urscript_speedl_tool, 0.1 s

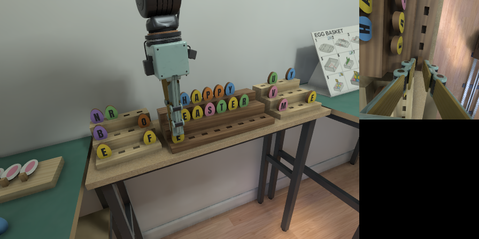R -41 265 490, 0 100 0, 32 0 -95, 21. Base. Camera 1144, -5 44 89, 99 11 0

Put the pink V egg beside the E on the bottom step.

speedl(in_tool([0.030, -0.007, -0.128, 0.00, 0.00, 0.00]), a=5)
rq_move(225)
set_base([0.000, 0.000, 0.00])
